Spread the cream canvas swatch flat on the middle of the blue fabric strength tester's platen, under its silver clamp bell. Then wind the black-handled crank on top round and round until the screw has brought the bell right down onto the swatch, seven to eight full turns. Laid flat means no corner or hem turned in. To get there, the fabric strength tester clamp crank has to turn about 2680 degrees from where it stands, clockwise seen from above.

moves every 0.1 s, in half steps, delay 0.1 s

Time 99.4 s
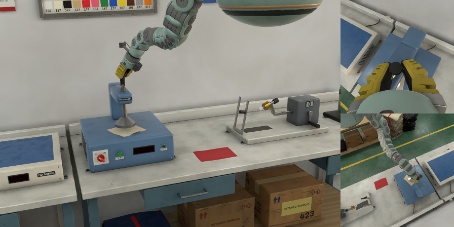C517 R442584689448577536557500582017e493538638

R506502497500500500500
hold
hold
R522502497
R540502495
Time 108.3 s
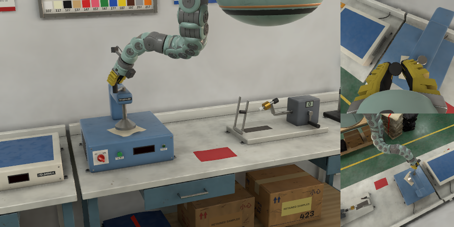C517 R436584655448578536557500582018e502544624

R453496544
R462496553
R476496563502498502500
R488494568
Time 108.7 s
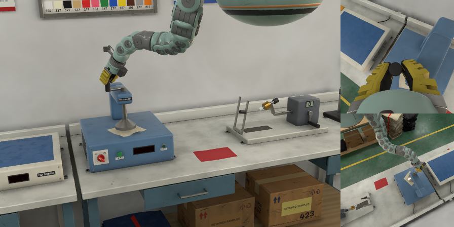C517 R427585665449578535557500582018e489541627

R507494570
R520494566
R536494564
R549496556
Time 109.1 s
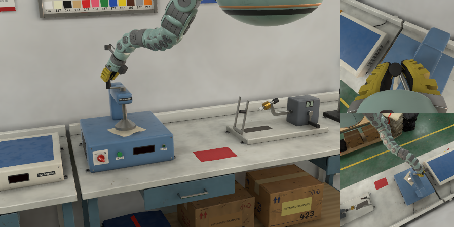C517 R428585679448578536557500582018e483538632

R564496547
R573498533500498500500
R574500515
R577502501
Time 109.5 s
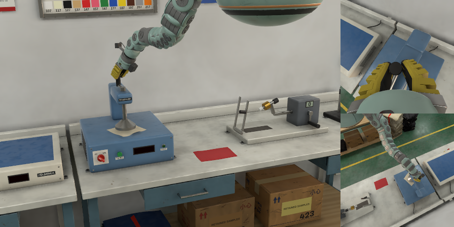C517 R439584688448577536557500582018e490537637

R574502483500500498500
R569504467
R557504453e577518474
R545506442500498498500e571512469
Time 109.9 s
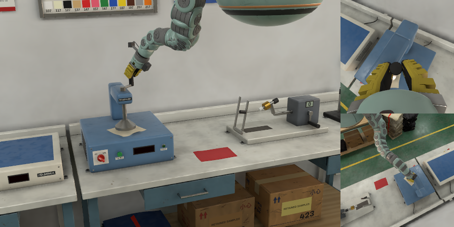C517 R453584686448577537557500582018e507540636

R530508432
R517508423
R498508422
R485508423
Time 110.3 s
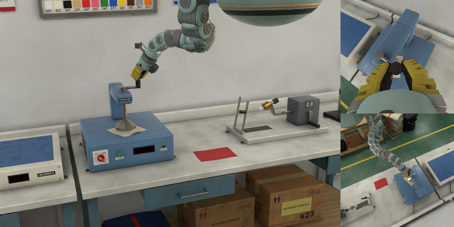C517 R461583673448577537558499582018e521541629

R467508429
R454508433e473520475
R441504447
R434504458
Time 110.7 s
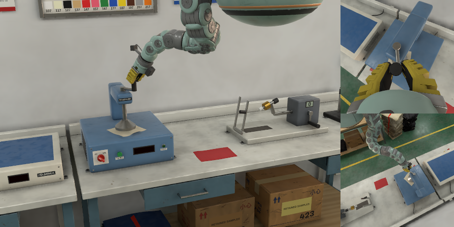C517 R456584659448577536557500582019e520542624

R431502476502500500500
R428500489
R430500505e433494510
R432498518e433486516
